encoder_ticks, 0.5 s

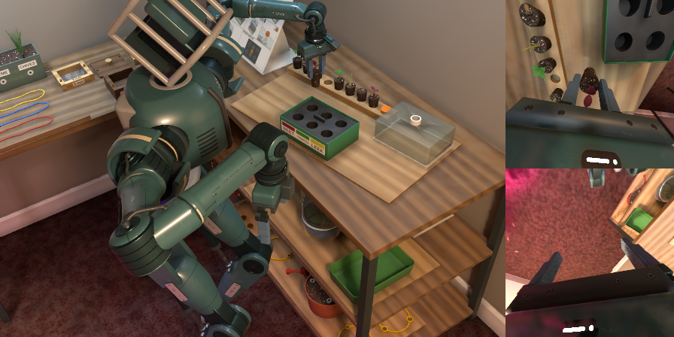R joints 126 60 -101 122 -64 98 -118, 344 -234 301, 0 0 -100, 0 100 0, 110. L joints 83 112 -86 111 -89 87 -47, 251 553 151, 1 0 -100, -71 -70 -1, 33. Torso joints 387. Base. Camera 617 -1012 1191, -27 69 -67, 95 31 -7
3476,2733,904,3441,1317,3163,710,110,2997,3328,1066,3308,1038,3032,1512,33,387,0,0,2048

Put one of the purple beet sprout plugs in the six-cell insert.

3484,2730,909,3433,1326,3172,708,110,2963,3342,1107,3585,1044,3026,1777,32,380,0,0,2048
